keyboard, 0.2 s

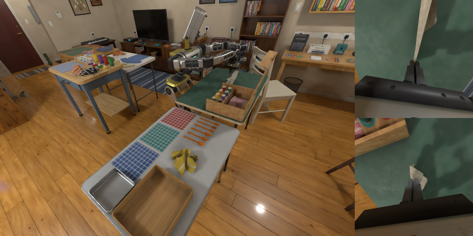R 454 601 1313, 0 100 0, -77 0 64, 2. L 563 602 1446, 0 100 0, -78 0 63, 2. Base. Camera 728, -4 63 77, 100 7 0

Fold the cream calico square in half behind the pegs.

R> d1 r20 s2 q1 z3 L> a1 r20 s1 q1 z2
